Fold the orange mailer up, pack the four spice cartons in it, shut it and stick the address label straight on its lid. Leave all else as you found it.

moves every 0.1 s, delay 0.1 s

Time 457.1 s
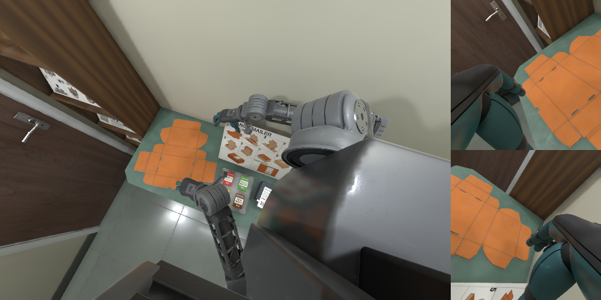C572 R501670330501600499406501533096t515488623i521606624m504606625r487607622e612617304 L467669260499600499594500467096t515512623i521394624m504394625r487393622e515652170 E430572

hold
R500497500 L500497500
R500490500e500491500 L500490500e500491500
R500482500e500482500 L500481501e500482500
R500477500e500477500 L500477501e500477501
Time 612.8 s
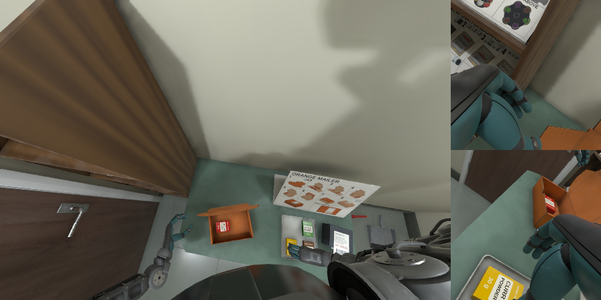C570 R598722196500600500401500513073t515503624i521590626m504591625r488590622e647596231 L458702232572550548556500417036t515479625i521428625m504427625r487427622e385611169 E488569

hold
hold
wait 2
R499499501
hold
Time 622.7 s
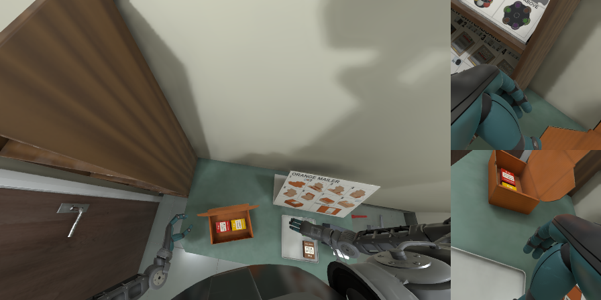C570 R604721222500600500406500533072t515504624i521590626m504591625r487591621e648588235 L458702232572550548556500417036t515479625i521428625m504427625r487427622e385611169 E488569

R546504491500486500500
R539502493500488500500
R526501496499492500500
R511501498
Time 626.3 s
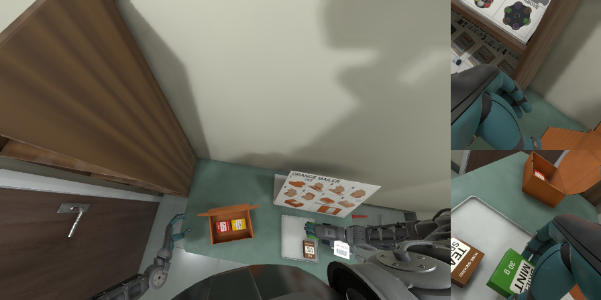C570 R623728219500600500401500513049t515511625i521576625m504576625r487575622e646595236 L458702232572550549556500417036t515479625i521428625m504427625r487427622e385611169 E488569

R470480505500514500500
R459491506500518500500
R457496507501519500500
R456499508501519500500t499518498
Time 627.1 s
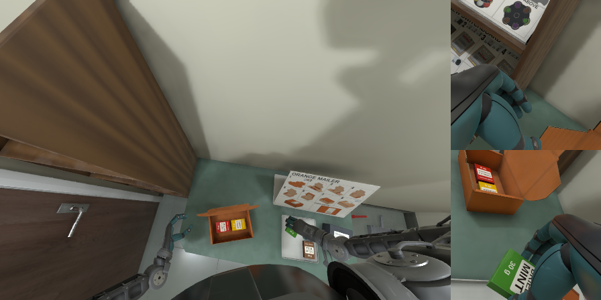C570 R590719224500600500418500557049t515511625i521576625m504576625r487575622e648591234 L458702232572550549556500417036t515479625i521428625m504427625r487427622e385611169 E488569

R455499508500519500500
R456499507500519500500
R455499507500519500500
R453499505500517500500
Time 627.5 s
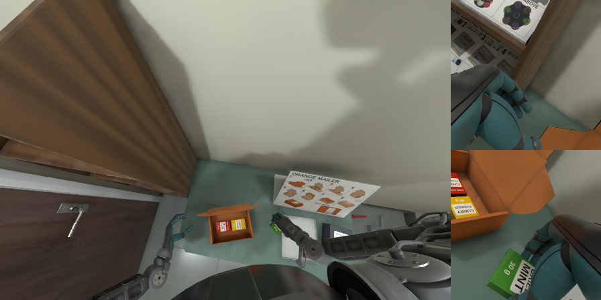C570 R571718227500600500437500578049t515511625i521576625m504576625r487575622e644602233 L458702232572550549556500417036t515479625i521428625m504427625r487427622e385611169 E488569

R451499502500515500500
R449500499500513500500
R448500496500511500500e469540492
R447501495500510500500e464540491
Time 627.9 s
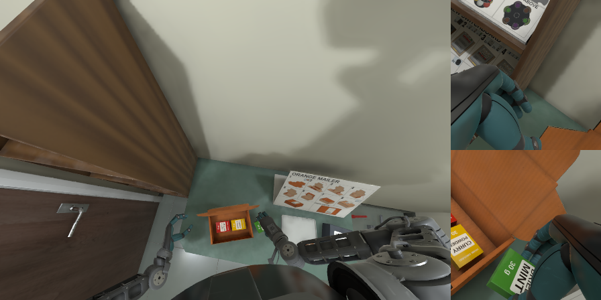C570 R549718228500600499455500589049t515511625i521576625m504576625r487575622e635617230 L458702232572550549556500417036t515479625i521428625m504427625r487427622e385611169 E488569

R446501495501510500500e461539488
R446500494500510500500
R446500494500509500500
R446501495500509500500
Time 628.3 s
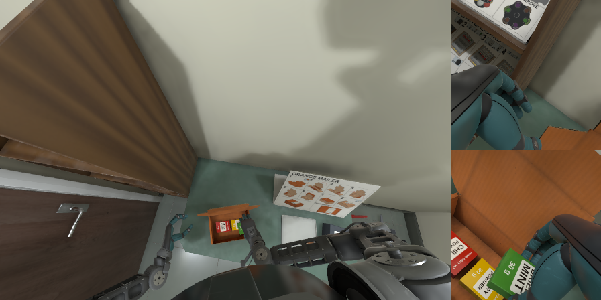C570 R526719225500600500469500595049t515511625i521576625m504576625r487575622e619634225 L458701232572550549556500417036t515479625i521428625m504427625r487427622e385611169 E488569

R447502494500510500500
R450510495500510500500e447521485
R457521496500508500500e449516488
R473535498500504500500e460510493
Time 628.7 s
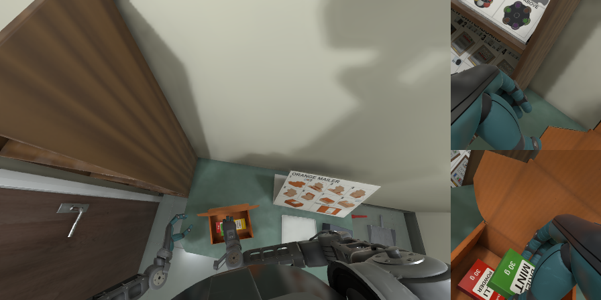C570 R504722223500600500483500598049t515511625i521576625m504576625r487575622e597645217 L458702232572550549556500417036t515479625i521428625m504427625r487427622e385611169 E488569

R489544498e472506496
R499537500e483503499
R500523500500500501500
R500510500
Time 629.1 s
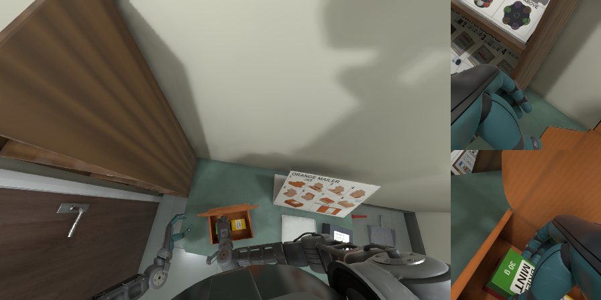C570 R499737222500600500485500599049t515511625i521576625m504576625r487575622e584648215 L458702232572550549556500417036t515479625i521428625m504427625r487427622e385611169 E488569

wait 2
R501502500t500514499i500493499m500496499r500498500
Rt500505500i500497500m500499500r500499500
Rt500499500i500501500m500501500r500501500
Rt500497500i500503500m500503500r500503500
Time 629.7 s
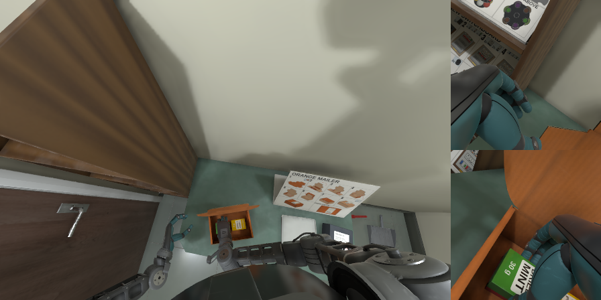C570 R499739222500600500485500599051t514510625i521576625m504576625r487575622e583648215 L458702232572550549556500417036t515479625i521428625m504427625r487427622e385611169 E488569

Rt500496500i500505500m500505500r500505500
Rt500491500i500514500m500513500r500514500
Rt500495500i500511500m500511500r500512500
Rt501499500i500506500m500506500
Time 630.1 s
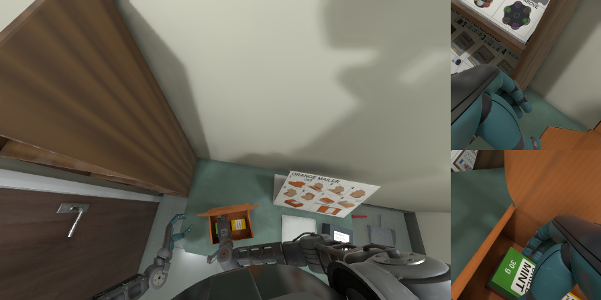C570 R499739222500600500485500599068t514503625i521587626m504586625r487586622e583648215 L458702232572550549556500417036t515479625i521428625m504427625r487427622e385611169 E488569

R500498500t501501500i500501500m500502500r500503500
R501486499
R503473499
R512463499500498499500
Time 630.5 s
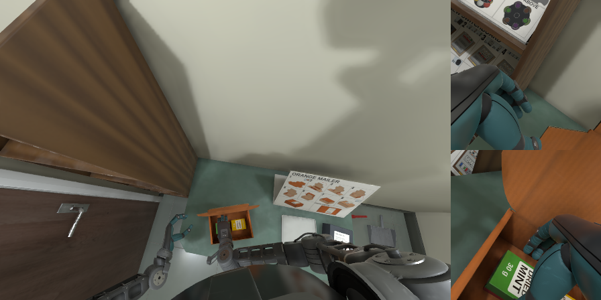C570 R499735222499600500485500599071t515503625i521590626m504590625r487591622e584648214 L458702232572550549556500417036t515479625i521428625m504427625r487427622e385611169 E488569

R522460500500495499500e537492509
R537471503500490500500e548486518
R548485506500485500500e555479523
R555494507501483500500e557472524
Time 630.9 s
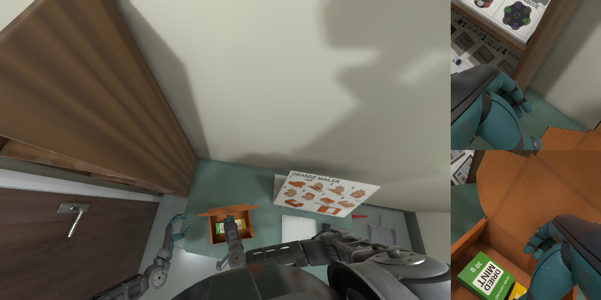C570 R511721223500600500474500597072t515503625i521590626m504590625r487591622e599644218 L458702232572550548556500417036t515479625i521428625m504427625r487427622e385611169 E488569

R555497506500482500500e554467524
R555497506500483500500e550463522
R555497507500483500500
R555497507500483500500
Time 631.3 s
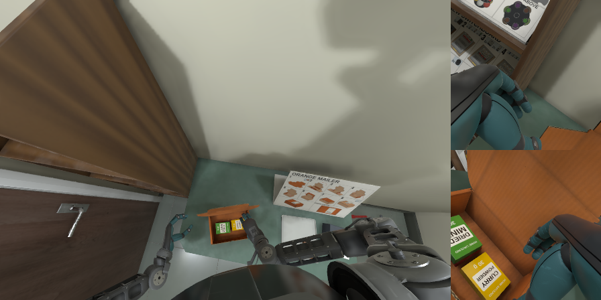C570 R534719225500600500451500587072t515503625i521590626m504590625r487591622e622631228 L458702232572550548556500417036t515479625i521428625m504427625r487427622e385611169 E488569

R555497506500483500500
R555498501500483500500
R554500494500483500500
R552502486500484500500
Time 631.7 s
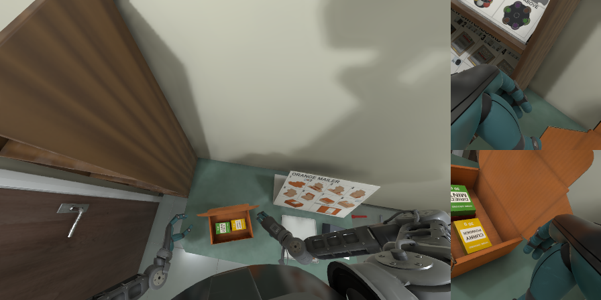C570 R558718227500600500430500572072t515503625i521590626m504590625r487591622e638612234 L458702232572550548556500417036t515479625i521428625m504427625r487427622e385611169 E488569

R550503478500485500500
R548503473500486500500
R547503471500486500500
R547503471500485500500
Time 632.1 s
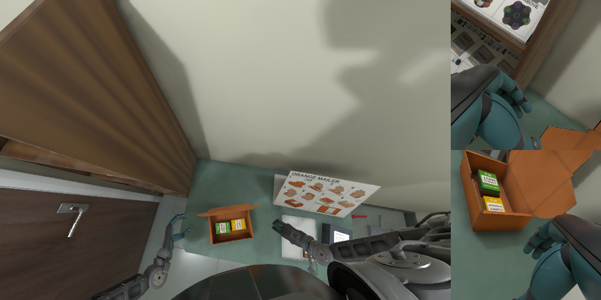C570 R580719218500600500416500554072t515503625i521590626m504590625r487591622e645599234 L458702232572550548556500417036t515479625i521428625m504427625r487427622e385611169 E488569

R547504471499485500500
R547504471499486500500
R547504471500486500500
R547503471500485500500
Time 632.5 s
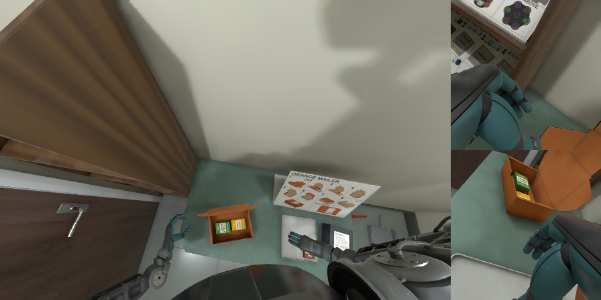C570 R600721205500600500406500535072t515503625i521590626m504590625r487591622e647593233 L458702232572550548556500417036t515479625i521428625m504427625r487427622e385611169 E488569

R545503471500485500500
R539503476500488500500
R530503481500491500500e498505501
R516501490500495500500
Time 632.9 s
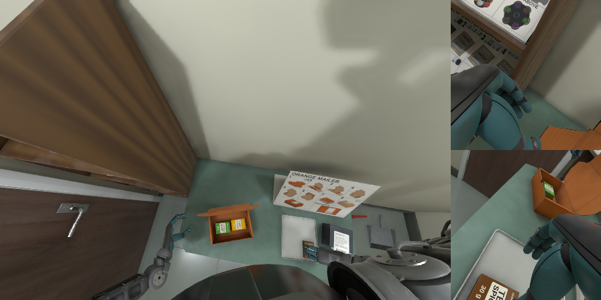C570 R618722194500600500401500516072t515503625i521590626m504590625r487591622e648593231 L458702232572550548556500417036t515479625i521428625m504427625r487427622e385611169 E488569

R505501498500498500500
hold
R500500500
R500502500
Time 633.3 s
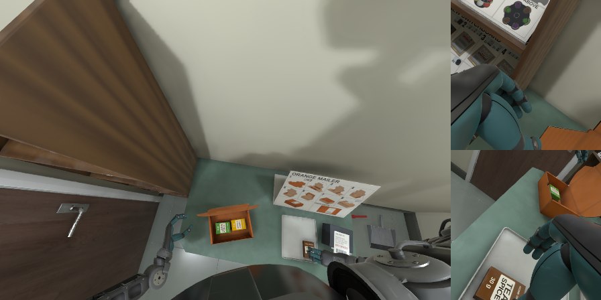C570 R621722193500600500401500513072t515503625i521590626m504590625r487591622e647594232 L458702232572550549556500417036t515479625i521428625m504427625r487427622e385611169 E488569

R500517500
R499534500500499500500
R498542500
R499541501
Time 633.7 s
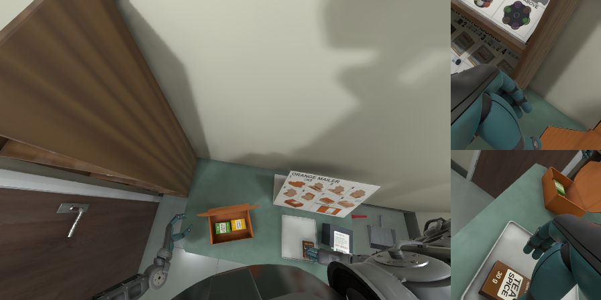C570 R621732193499600500401499512072t515503625i521590626m504590625r487591622e645601231 L458702232572550549556500417036t515479625i521428625m504427625r487427622e385611169 E488569

R500531500
R500519500
R501508500
Rt500505500i500495500m500494500r500495500
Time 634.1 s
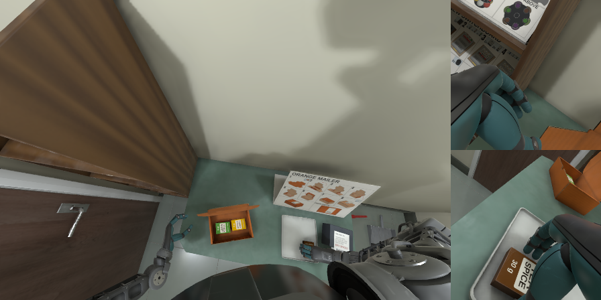C570 R621742193500600500401500512071t515504624i521590626m504590625r487591622e638613228 L458702232572550549556500417036t515479625i521428625m504427625r487427622e385611169 E488569

Rt500511500i500489500m500488500r500489500
Rt500512500i500489500m500488500r500489500
Rt500512500i500489500m500489500r500488500
Rt500512500i500495500m500495500r500495500
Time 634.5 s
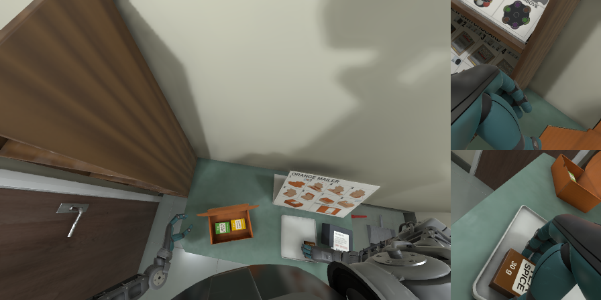C570 R622743193502600500401502512055t515508624i521579626m504578625r487580622e638613228 L458702232572550549556500417036t515479625i521428625m504427625r487427622e385611169 E488569

Rt500506500i500496500m501500500r500496500
Ri500497499m500499499r500495500
Rt501514499i500494499m500497499
R497500501t501520498i500492498m500495499r500497499
R497484502i500493499r500497499
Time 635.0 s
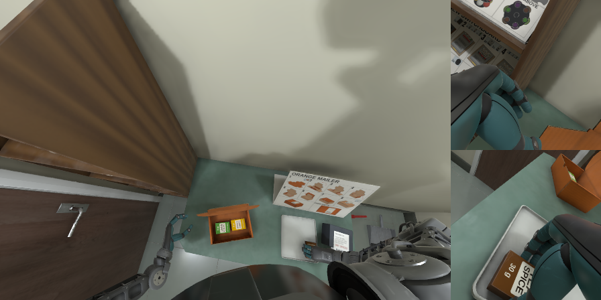C570 R622743193502600500401502512051t515508624i521574625m504575625r487573622e638613228 L458702232572550549556500417036t515479625i521428625m504427625r487427622e385611169 E488569

R498468501t501521498i500490498m500494499
R502472501t500520498r501497499
hold
Rt500519498
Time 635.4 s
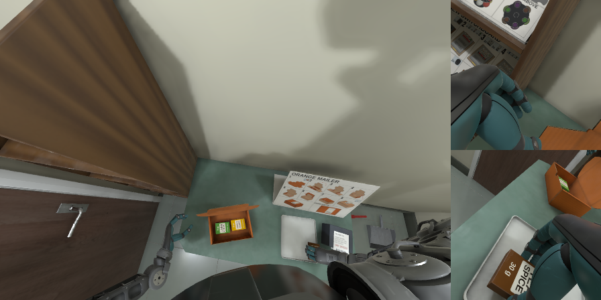C570 R621733193500600500401500512049t516510624i521575625m504574625r487574622e643604230 L458702232572550549556500417036t515479625i521428625m504427625r487427622e385611169 E488569

R499500500
R500496500
R497478502
R492461505500501500500
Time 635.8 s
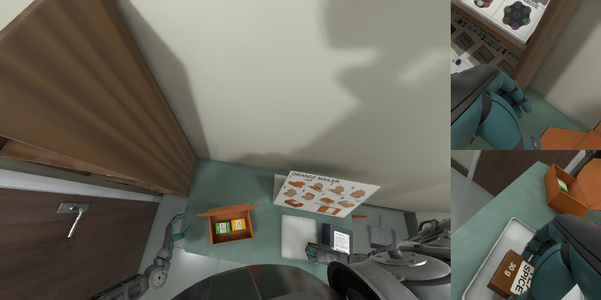C570 R620732193500600500401500512049t516510624i521575625m504574625r488574622e643604230 L458702232572550549556500417036t515479625i521428625m504427625r487427622e385611169 E488569

R484465512500507500500
R471480518500514500500
R461492523500518501500
R459496525500519501500e499501504
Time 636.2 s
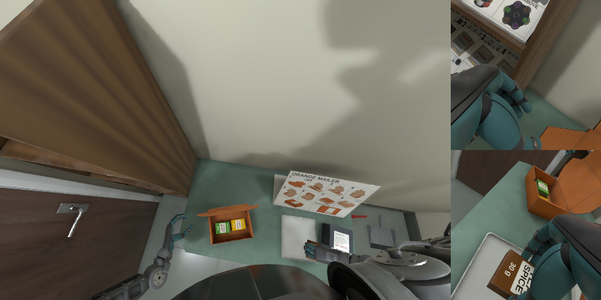C570 R611720199500600500403500526049t516510624i521575625m504574625r488574622e648591232 L458702232572550549556500417036t515479625i521428625m504427625r487427622e385611169 E488569

R458498526500519500500e497507504
R457499527500519500500t499519498r500498500
R457499526500519500500
R457498526500519500500
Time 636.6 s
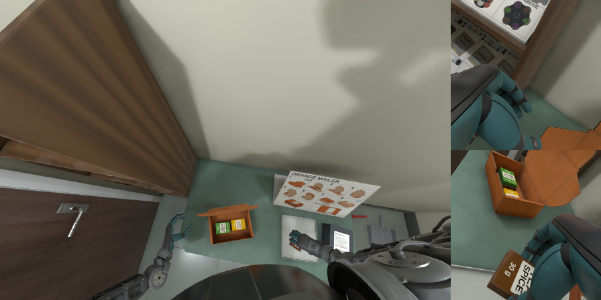C570 R593719210500600500414500552049t515510624i521575625m504574625r488574622e647593233 L458702232572550549556500417036t515479625i521428625m504427625r487427622e385611169 E488569

R457498526500519500500
R457499526501519500500
R457499525501519500500
R457499524500518500500
